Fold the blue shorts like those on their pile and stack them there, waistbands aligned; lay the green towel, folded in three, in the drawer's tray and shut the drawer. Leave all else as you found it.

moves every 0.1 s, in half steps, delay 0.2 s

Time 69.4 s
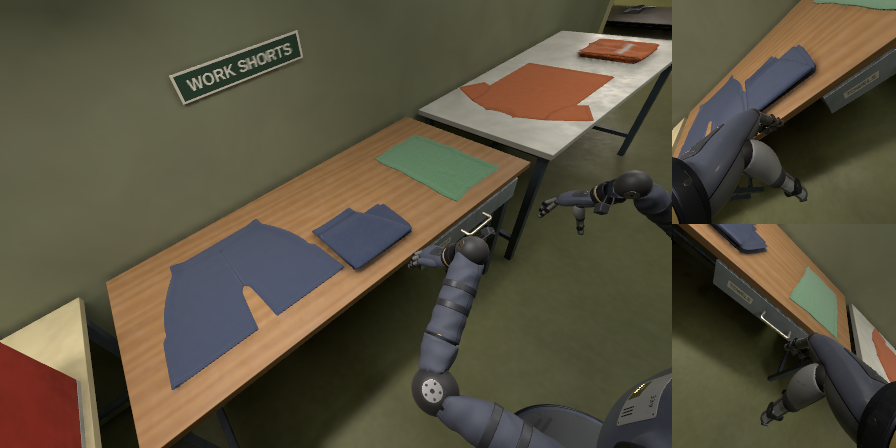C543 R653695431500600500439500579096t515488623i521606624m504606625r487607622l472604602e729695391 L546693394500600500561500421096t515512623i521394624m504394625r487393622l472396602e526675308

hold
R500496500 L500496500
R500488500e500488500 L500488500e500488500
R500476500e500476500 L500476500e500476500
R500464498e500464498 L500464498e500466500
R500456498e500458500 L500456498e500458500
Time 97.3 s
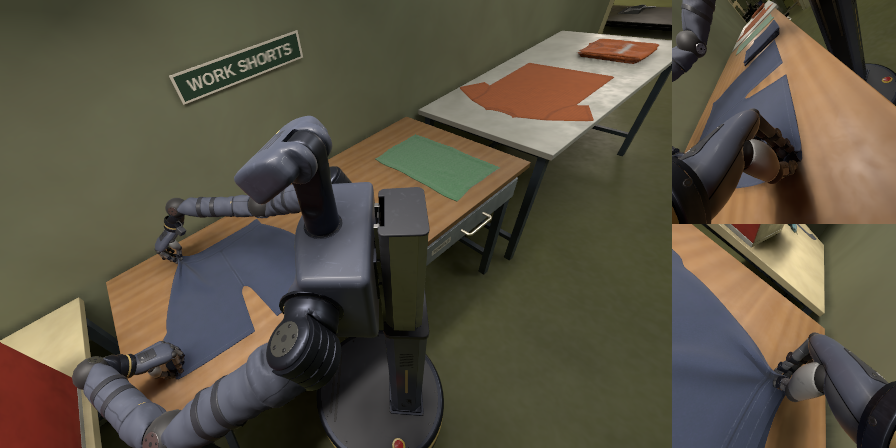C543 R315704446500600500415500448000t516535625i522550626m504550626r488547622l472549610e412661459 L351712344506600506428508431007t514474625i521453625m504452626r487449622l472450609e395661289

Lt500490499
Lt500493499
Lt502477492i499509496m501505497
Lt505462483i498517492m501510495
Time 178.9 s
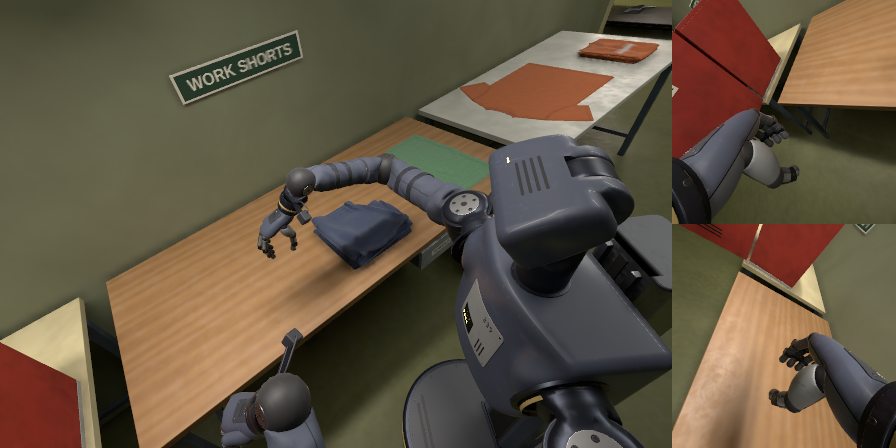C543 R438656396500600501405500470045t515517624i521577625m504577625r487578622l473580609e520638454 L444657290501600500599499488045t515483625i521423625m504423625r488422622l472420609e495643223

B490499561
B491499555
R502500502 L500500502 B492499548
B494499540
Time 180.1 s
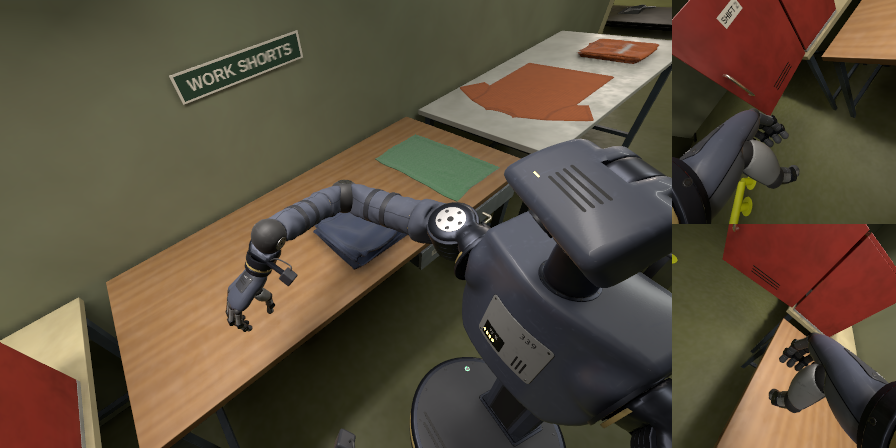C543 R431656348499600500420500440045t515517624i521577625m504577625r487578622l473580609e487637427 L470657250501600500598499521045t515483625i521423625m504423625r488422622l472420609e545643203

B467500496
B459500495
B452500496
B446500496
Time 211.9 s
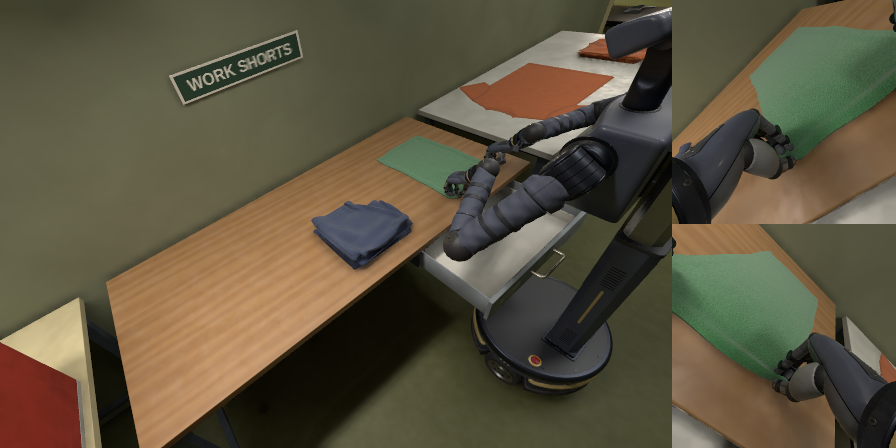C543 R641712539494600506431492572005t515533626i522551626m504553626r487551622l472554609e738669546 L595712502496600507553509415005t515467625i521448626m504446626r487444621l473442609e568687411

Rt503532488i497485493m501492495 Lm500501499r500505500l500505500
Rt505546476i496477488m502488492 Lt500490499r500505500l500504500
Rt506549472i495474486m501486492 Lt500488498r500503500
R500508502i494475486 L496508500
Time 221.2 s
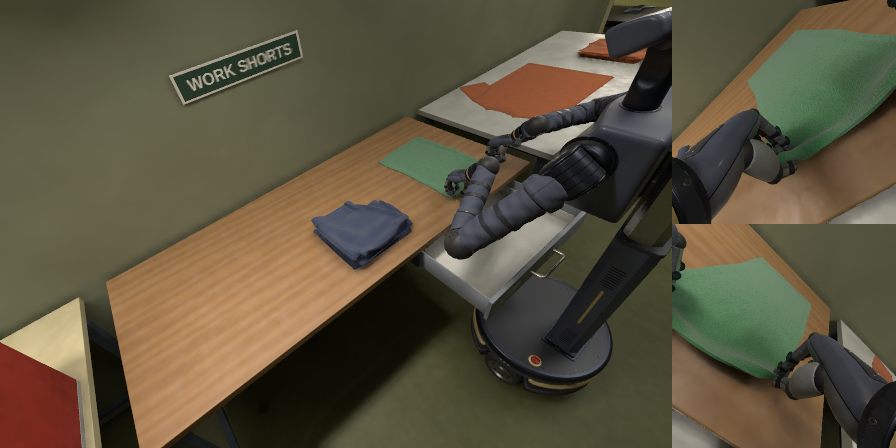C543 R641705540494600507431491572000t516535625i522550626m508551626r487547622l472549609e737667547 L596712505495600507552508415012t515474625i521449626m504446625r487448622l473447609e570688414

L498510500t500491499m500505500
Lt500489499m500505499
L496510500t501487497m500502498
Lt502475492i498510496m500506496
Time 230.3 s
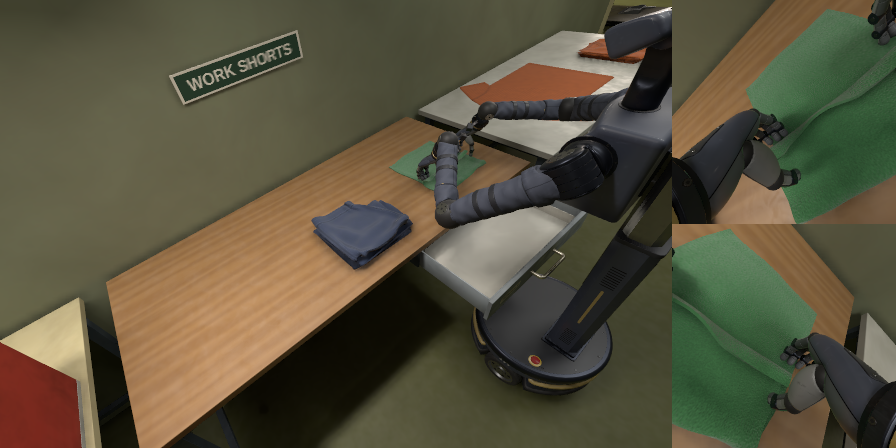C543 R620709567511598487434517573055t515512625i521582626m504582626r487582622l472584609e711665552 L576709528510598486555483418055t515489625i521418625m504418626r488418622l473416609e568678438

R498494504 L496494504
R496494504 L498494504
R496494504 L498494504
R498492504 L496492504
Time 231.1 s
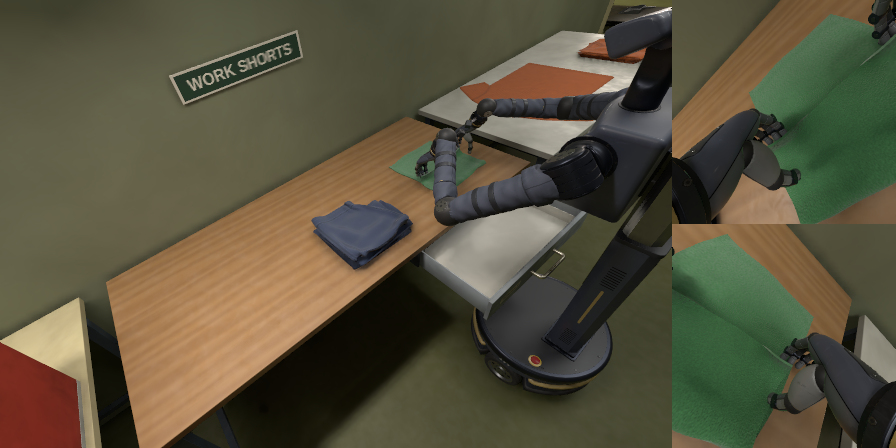C543 R618706569511598487434517573055t515512625i521582626m504582626r487582622l472584609e709664552 L575706529510599486555483418055t515489625i521418625m504418626r488418622l473416609e567677440

R498488504 L496486504
R498492502 L498490502
hold
R500498500
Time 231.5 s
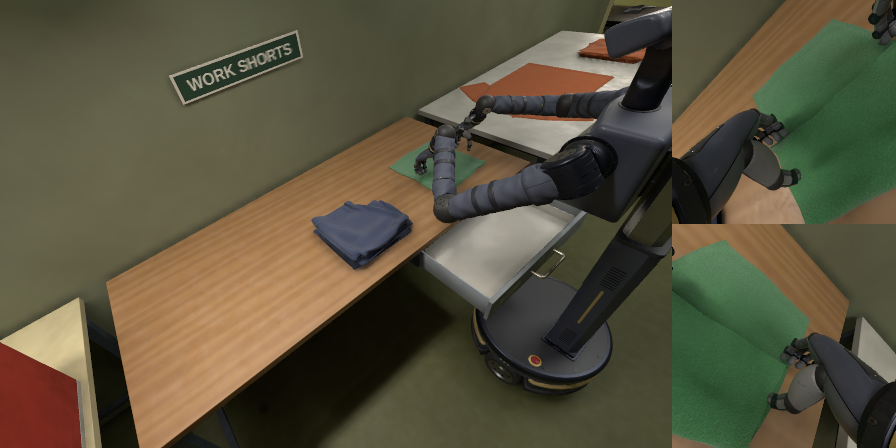C543 R617703570511598487434517573055t515512625i521582626m504582626r487582622l472584609e708661553 L574703530510598486555483418055t515489625i521418625m504418626r488418622l473416609e567675441

hold
hold
R496480506504500502500 L495478510504500502500
R491456513508500506500 L489456519508502506500
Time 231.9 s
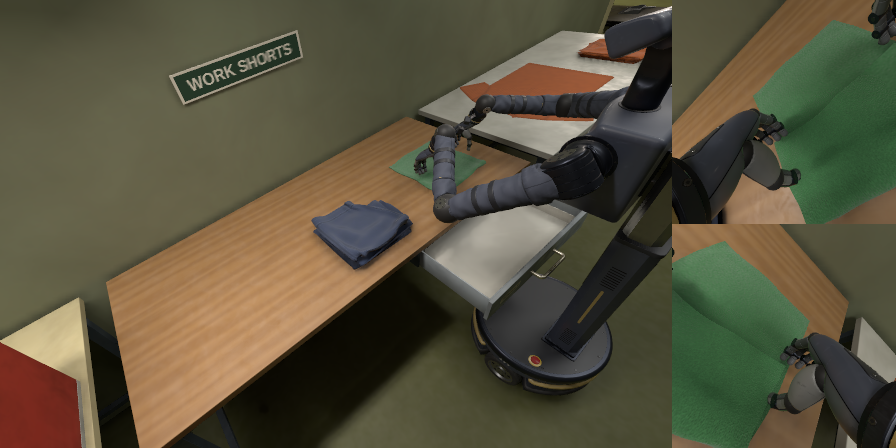C543 R617703570511598487434517573055t515512625i521582626m504582626r487582622l472584609e708661553 L574703530510598486555483418055t515489625i521418625m504418626r488418622l473416609e567675441

R487442521510500509500 L482440529510502509500
R484442527510498509500 L478440533511502509500
R478448533511498511500 L474448538513502509500
R472458536513498511500 L467458544513502509500
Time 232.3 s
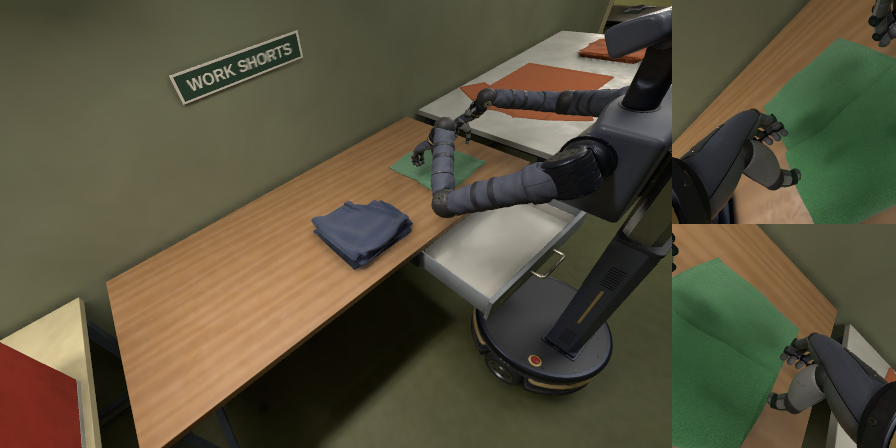C543 R615694574507599492434511574055t515512625i521582626m504582626r487582622l472584609e708659554 L571694535505599491555490417055t515489625i521418625m504418626r488418622l473416609e566672444

R468472540510498509500 L461472550510502507500
R463484544506498504500 L459486552
R461492548 L457494554502502502500
R459494548 L455496553
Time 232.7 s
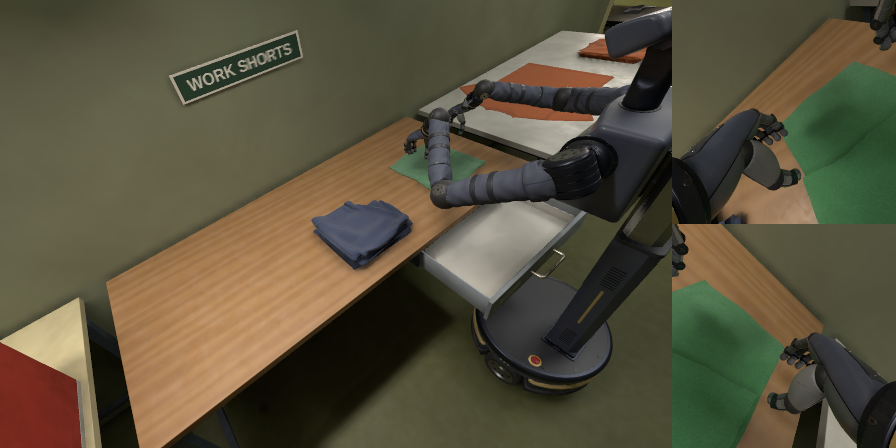C543 R609686582501600499432501573055t515512625i521582626m504582626r487582622l472584609e704655555 L564686545500600499554499416055t515489625i521418625m504418626r488418622l473416609e566667449

R461496544500498502500 L457496548
R466498536 L464498540502500500500
R481500523 L479498523
hold
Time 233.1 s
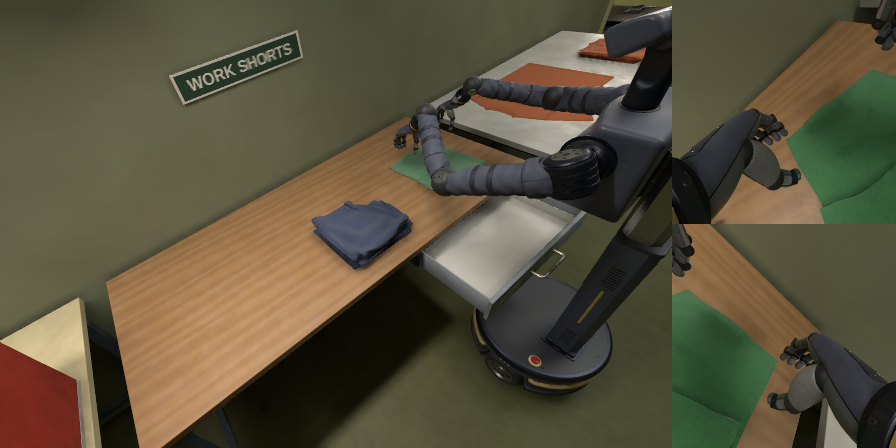C543 R600685592500600500431501572055t515512625i521582626m504582626r487582622l472584609e695652554 L555685556500600499553499415055t515489625i521418625m504418626r488418622l473416609e568661458

hold
hold
R494510506 L494512508
R485524515 L485526515
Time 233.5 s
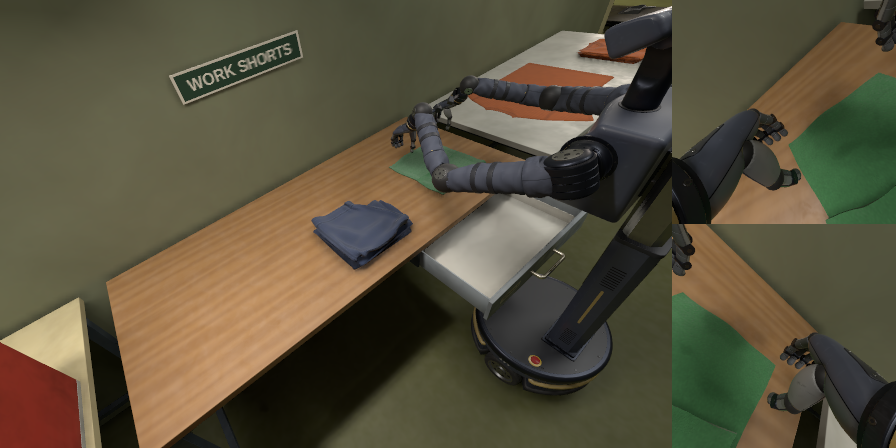C543 R599685594500600500431500572055t515512625i521582626m504582626r487582622l472584609e692651553 L553685558500600500553500415055t515489625i521418625m504418626r488418622l473416609e569659460

R479534519 L479534519
R479538521 L477538521
R479542519 L479542521
R481546519 L479546519
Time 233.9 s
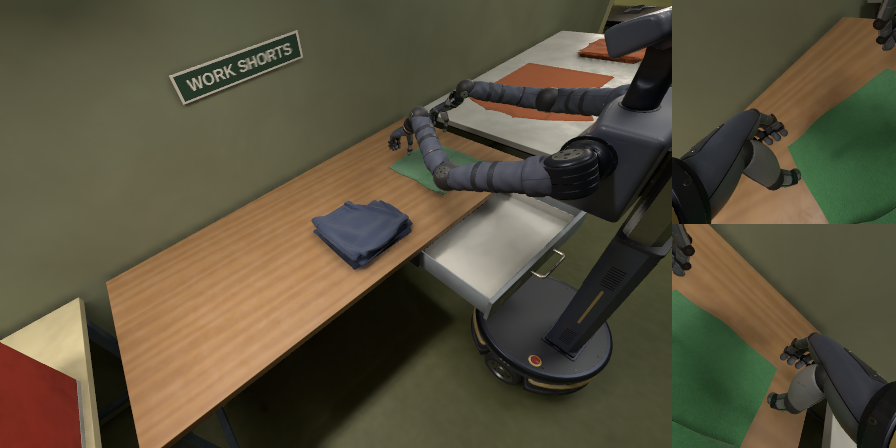C543 R596690597500600500431500572055t515512625i521582626m504582626r487582622l472584609e688652552 L549690561500600500553500415055t515489625i521418625m504418626r488418622l473416609e571658462

R483550517502500500500 L483548515
R485550515 L485548513
R487548511 L487548511
R489544509 L489546509
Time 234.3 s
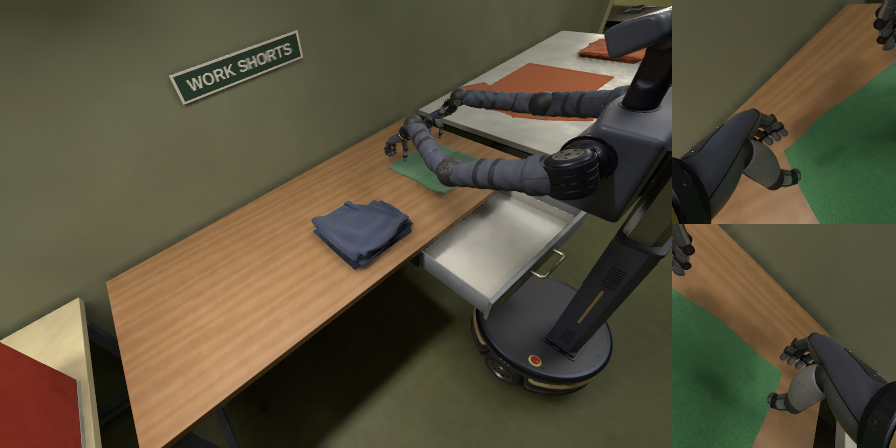C543 R592700601500600500431500572055t515512625i521582626m504582626r487582622l472584609e681653548 L545700565500600500553500415055t515489625i521418625m504418626r488418622l473416609e575658466

R492540508 L494540506
R496534506 L496534504
R498520502 L498520502
L500506500
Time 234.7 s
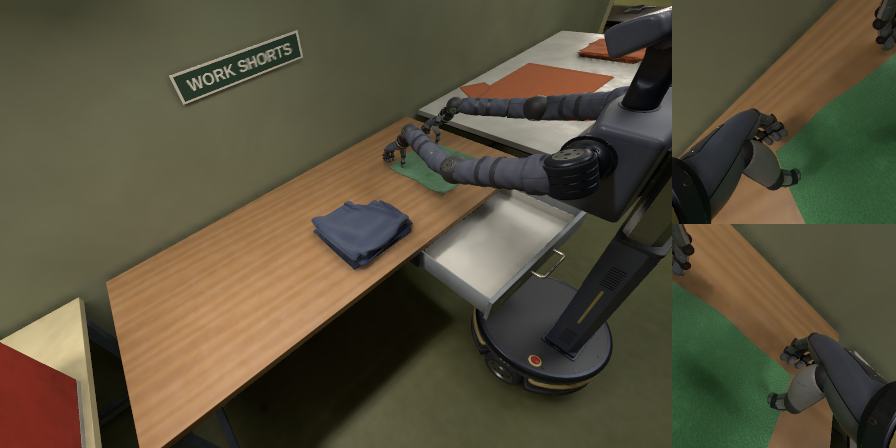C543 R589710603500600500431500572055t515512625i521582626m504582626r487582622l472584609e675655545 L543710567500600500553500415055t515489625i521418625m504418626r488418622l473416609e578658469

hold
hold
L500500500
R500502500 L500504500
R500506500 L500506500
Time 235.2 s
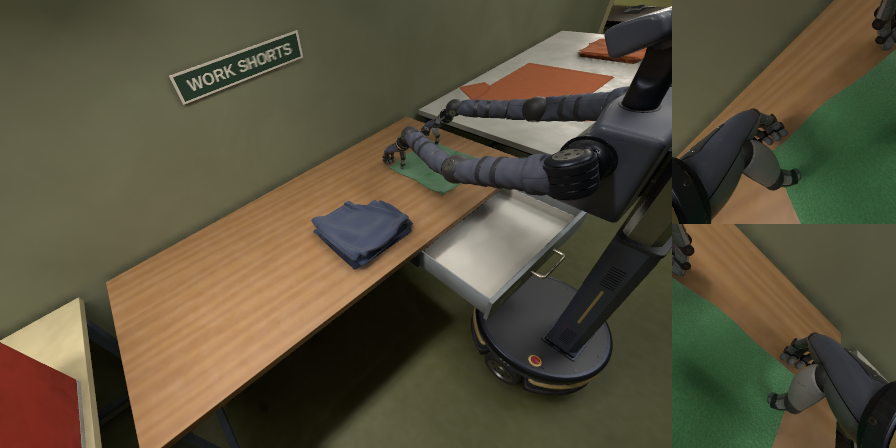C543 R589711603500600500431500572055t515512625i521582626m504582626r487582622l472584609e674655544 L543711567500600500553500415055t515489625i521418625m504418626r488418622l473416609e579658470

R500508500 L500508500
R500506500 L500510500
R500506500 L500510500
R500510500 L500510498t500499500
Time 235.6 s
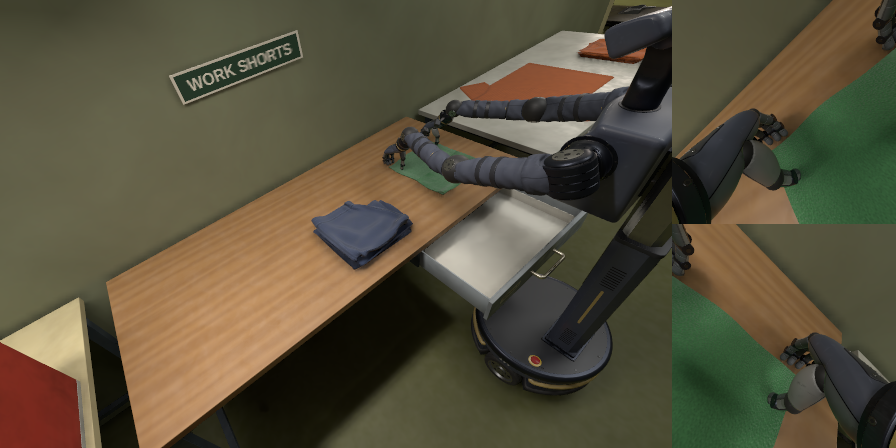C543 R589712603500600500431500572055t515512625i521582626m504582626r487582622l472584609e674656543 L543712567500600500553500415056t515489625i521418625m504418626r488418622l473416609e580658470

R500512500 L500512500500502500500
R500512500
Rt501499500
R500512502
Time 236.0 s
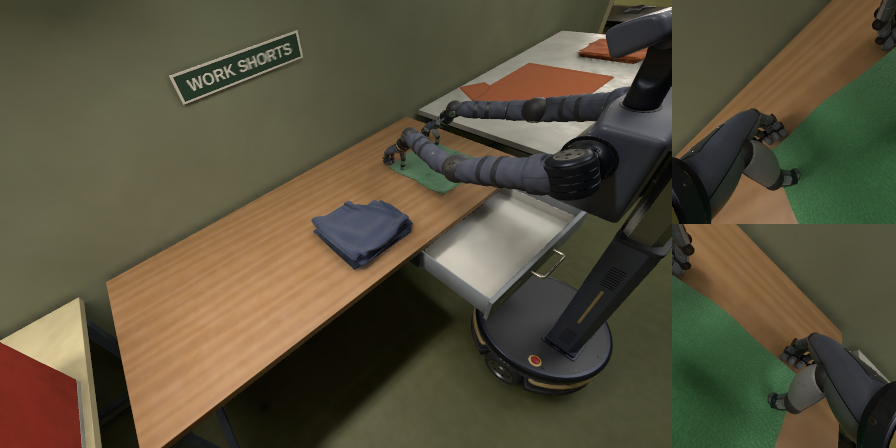C543 R589713603500600501431499572055t514512624i521582626m504582626r487582622l472584609e673656543 L543713567500600500553500415055t515488624i521418625m504418626r488418622l473416609e580658470

R500514502 L498512500
L498514500
hold
Lt501500500
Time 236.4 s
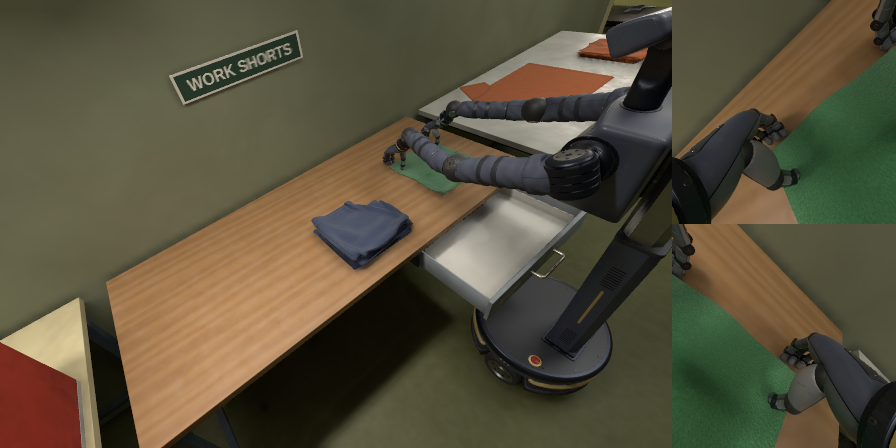C543 R589713603500600500431500572055t515512624i521582626m504582626r487582622l472584609e673656543 L543713567500600500552500415055t515488624i521418625m504418626r488418622l473416609e580658471

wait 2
Rt501504500i500496500m500495500r500495500l500495500 L500514498t500495500i500505500m500505500r500505500l500504500
R502514498
R504514496t500505500i500495500m500495500r500495500l500495500 L500512496t501495500i500505500m500505500r500505500l500504500
Ri500495500m500495500r500495500l500495500 L500514496t501495500i500505500m500505500r500506500l500504500
R502514498t501504501i500494500m500495500r500495500l500495500 L500514496i500505500m500505500r500506500
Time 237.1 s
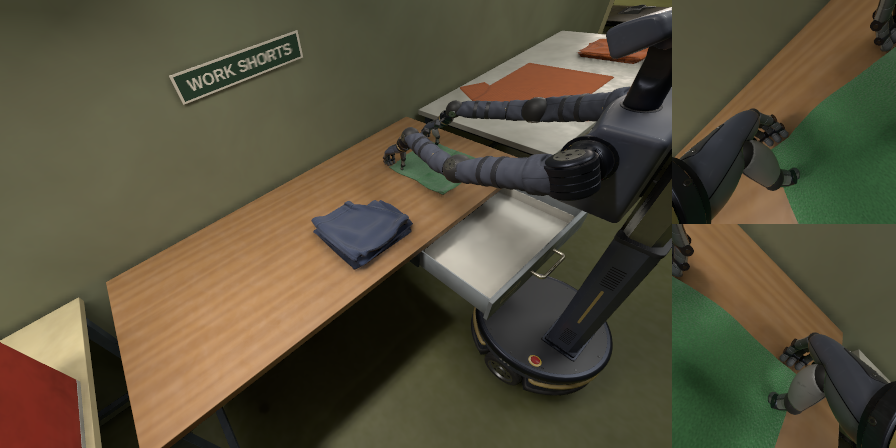C543 R590713603500600500431500572050t514514624i521579626m504578626r487579622l472580609e673656543 L544713567500600500552500415050t514487624i521422625m504422626r488422622l473419609e580658470

R502512498i500494500m500494500r500495500l500495500 L502514496t501496501i500505500m500505500r500506500l500504500
R504512498t501504501i500494500m500494500r500495500l500495500 L502514496t501496501i500505500m500506500r500506500l499503500
R504514498t501505500i500493500m500494500r500495500l500495500 L502516496t501496500i500505500m500506500r500506500l499504500
R504514498t501506500i500493500m500494500r500494500l500495500 L500516496t501495500i500505500m500506500r500506500l500504500
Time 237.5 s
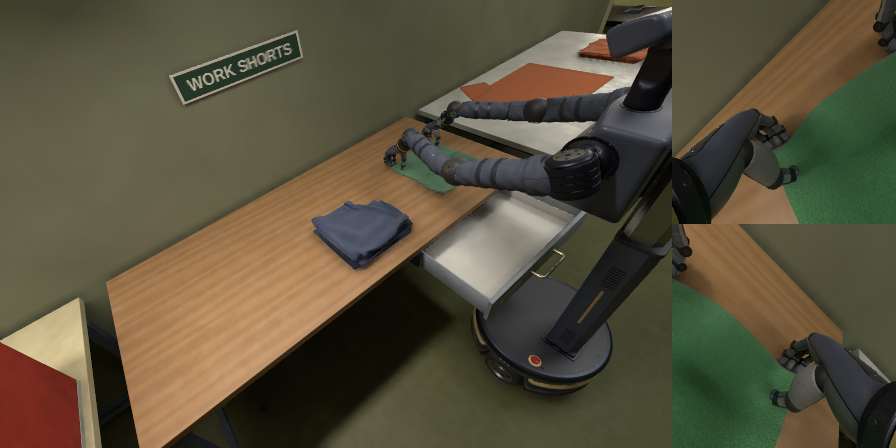C543 R590713602500600500431500572040t514518624i521573626m504572626r487573622l472574609e675657544 L544713566500600500552500415040t514483624i521427625m504428626r488429622l473423609e579660469

R504514498t501506500i500493500m500494500r500494500l500495500 L502516496t501495500i500505500m500506500r500506499l500505500
R502514498t501506500i500493500m500494500r500494500l501495500 L502514496i500505500m500506500r500506499l500505500
R502514498t501506500i500493500m500494500r500494500l501495500 L500516496t501495500i500505500m500506500r500506500l500505500
R502514498t501507500i500493500m500494500r500494500l500495500 L500516496t502495500i500505500m500506500l500505500
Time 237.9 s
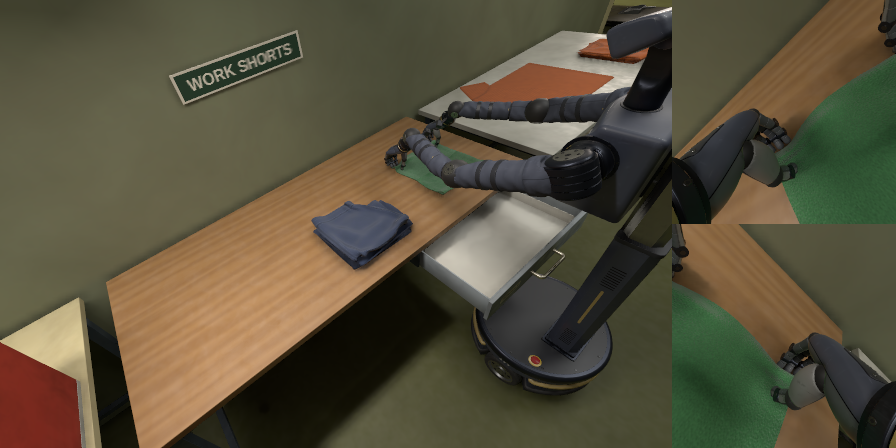C543 R591713601500600500431500572027t514522625i521564626m504564626r487565622l472568609e677658544 L545713565500600500552500415029t514479624i521434625m504436626r488437622l473429609e578661467

R502514498t502507499i500493499m500494499r500494500l500495500 L500516496t502495500i500505500m500506500r500505500l500506500
R502514498t502507499i500492499m500494499r500494500l500495500 L502516496t502495500i500506500m500506499r500505500l500506500
R502514498t502507500i500493499m500495500r500494500l500495500 Lt501495500i500506500m500506499r500505500l500506500
R502514498t502501500i500494499m500495500r500494500l500495500 L502516496t502495501i500506500m500506500r500505500l500506500
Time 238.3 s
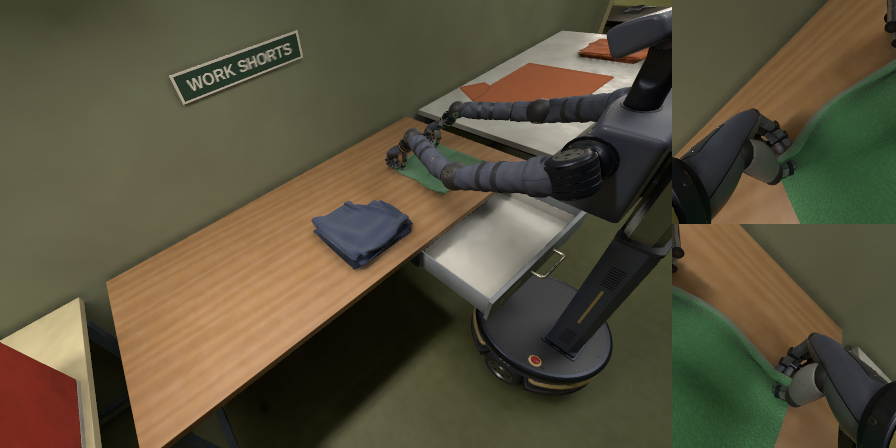C543 R592713600500600500431500572014t513527625i521555626m504557626r487558622l472561609e679659545 L546713564500600500552500415017t514474624i521440626m504443626r488443622l472435610e578663466

R504514498i499494498m500495500r500494500l500495500 L502516496t502494500i500506499r500505500l500506500
R504516496i499497499m500494499r500495499l500495500 L502516496t502500500i500507499m500505500r500505500l500506500
R504514496t502509498i499494498m500498498l500494500 L502516496i500506499l500506500
Rt503521494i499488495m500496496 L502514496t502498500m500502499l500506500
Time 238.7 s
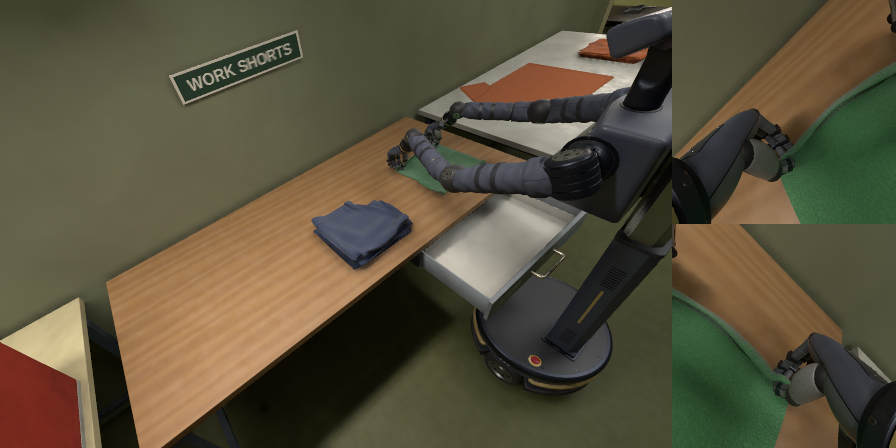C543 R592713600500600501431499572008t513529624i522552626m504552626r487550622l472555609e680660545 L546713563500600500552500415007t513470625i521447626m504449626r488450622l472443610e577664464

R502514498t504530489i498482492m500493495r500499500 L500514496t503485496i499506497m500504497
Rt505532487i497481491 Lt504473492i498511495m500507496
Rm501492496 Lt505466486i498516492m501510494
Rm502491496 L498516500m501510495
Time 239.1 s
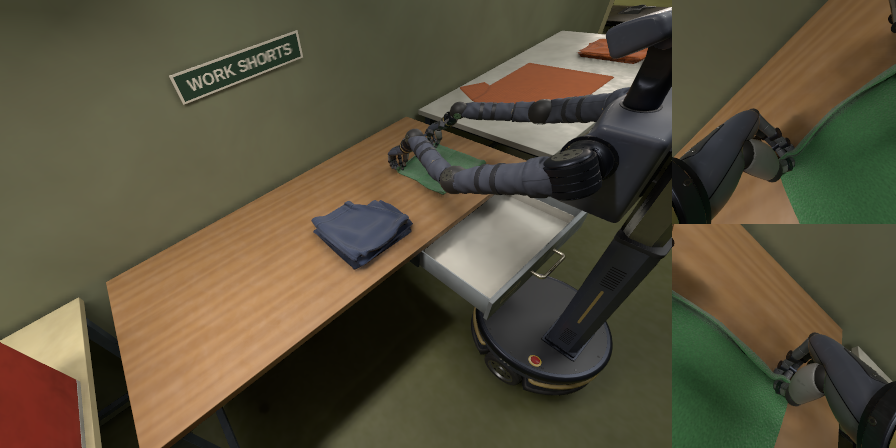C543 R593713599500600501431499572003t514533624i522550626m504551625r487547621l472549609e681660546 L547713563499600500552501415004t513469624i522450625m504451626r488453622l472450610e577665464

Li499517492
R500514502t504529487i496481491m501490495 L496514500
Lt505468486i499518492m503511495
hold
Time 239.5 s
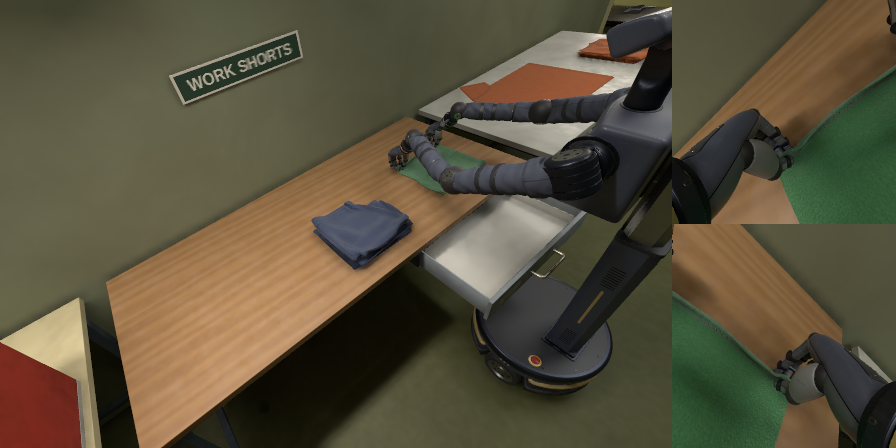C543 R593713599500600501431499572001t515535623i523550626m505552626r487547622l472549609e681660546 L547713563499600500552501415001t513466624i520449625m502451626r488453622l472451610e577665464

R500516502 Li498519492
L498514500
Lt505467486
hold
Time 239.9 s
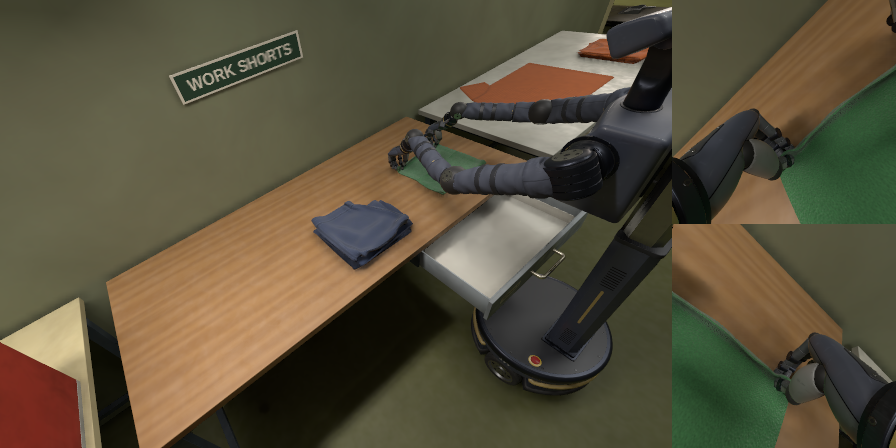C543 R593713599500600501431499572001t514535623i521551626m506552626r487547622l472549609e681660546 L547713563499600500552501415000t514466624i521450625m502452626r488453622l472451610e577665464

R502510500 L498508498
R502498500 L500498496500498500500
R504488498500500500500 L502488496i498519491
R508476496502502502500 L504476492502498500500
R510468493 L507468490
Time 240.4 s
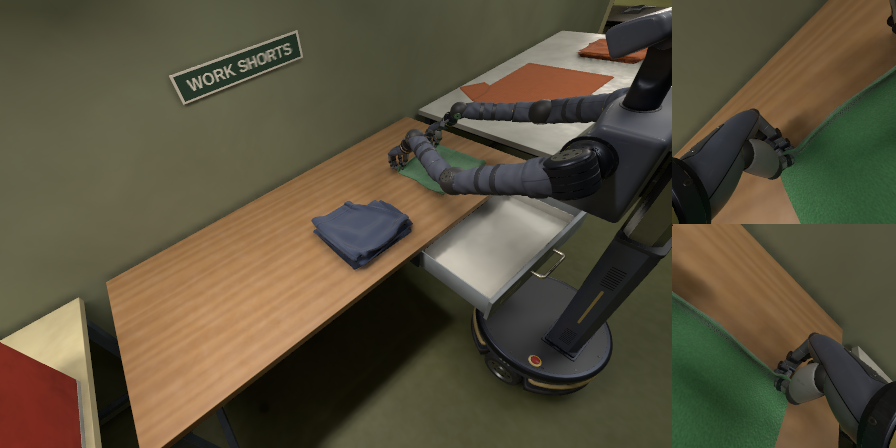C543 R593713599500600501431500572001t514536623i521551626m506552626r487547622l472549609e682660546 L547712563499600500553501415000t514466624i521450625m502452626r488453622l472451610e576665463

R511466491 L509468487502498502500
R511466489502500502500 L511470487502498502500
R511468487504502502500 L511470485504498502500
R515468483504502502500 L513468481504498502500
